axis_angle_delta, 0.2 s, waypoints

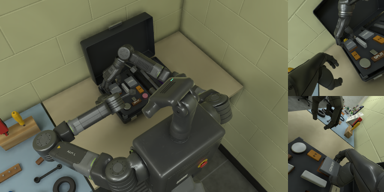R 547 -47 100, 0 0 -100, 3 100 0, 47, tips 15 15 124, 24 77 125, 7 77 125, -10 43 55, -22 42 51. L 405 58 151, 0 0 -100, -100 -1 0, 38, tips 15 -20 124, 24 -73 125, 7 -73 125, -10 -40 65, -21 -39 60. Base. Camera -258 328 1268, 46 -33 -82, -59 -81 0

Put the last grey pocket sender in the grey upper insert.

right position: -0.1 -0.1 -0.4; rotation: -0.01 -0.07 -1.00 0.5; gripper: 3.2; thumb: 0.1 2.1 -0.4; index: -0.1 -1.0 -0.2; middle: 0.0 -1.0 -0.3; ring: 0.0 0.0 0.0; little: 0.1 -0.1 0.1
left position: 0.0 0.0 0.0; gripper: 3.8; thumb: 0.0 0.0 0.0; index: 0.0 0.0 0.0; middle: 0.0 0.1 0.0; ring: 0.0 0.0 0.0; little: 0.1 0.0 0.0
base: 0.0 0.0 0.0
